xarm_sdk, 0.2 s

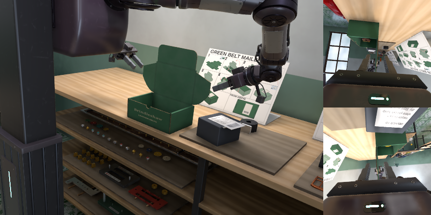R 537 -200 989, -1 87 -50, -100 -1 0, 40. L 534 237 989, 1 -87 -50, 100 1 0, 40. Base. Camera -464 -748 1282, 73 60 -33, 65 -75 8
right.set_servo_cartesian([537.4, -200.0, 988.8, 179.9, 59.9, -89.6])
right.set_gripper_position(311)
left.set_servo_cartesian([534.0, 237.3, 989.1, -179.8, 59.9, 90.9])
left.set_gripper_position(309)
base.move(0.0, 0.0, 0.0)

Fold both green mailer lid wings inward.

right.set_servo_cartesian([539.8, -199.6, 986.8, 179.6, 59.9, -89.8])
left.set_servo_cartesian([536.0, 236.8, 988.0, -179.4, 59.9, 91.2])
base.move(0.2, 0.0, 0.0)
